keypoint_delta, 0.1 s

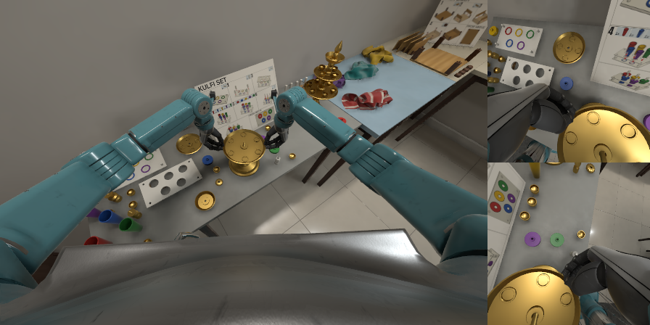R 84 527 414, -68 74 -2, 74 68 2, 0, tips 17 56 118, 24 65 125, 7 65 125. L -81 527 408, 68 73 2, 73 -68 3, 0, tips 17 -56 118, 24 -64 125, 7 -64 125. Base. Head -3 59. Camera 681, 0 85 52, 100 0 0

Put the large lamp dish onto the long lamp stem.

R493501500497496498497497498t500497501i500501500m500501500 L507500500503498499503498499t500503501i500499500m500500500
